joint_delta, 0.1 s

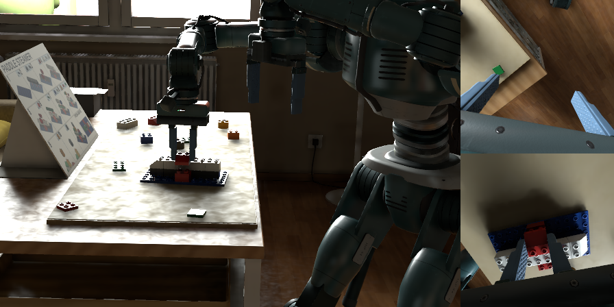R joints 83 60 -90 110 -96 85 4, 426 -269 78, -1 0 -100, 72 -69 0, 30. L joints 101 23 -81 93 -79 102 -107, 444 57 254, 0 0 -100, 0 100 0, 110. Torso joints 380. Base. Camera 1360 1111 520, -59 -77 -25, -79 61 2

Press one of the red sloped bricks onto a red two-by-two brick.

R483496492494483483500470 B500500500
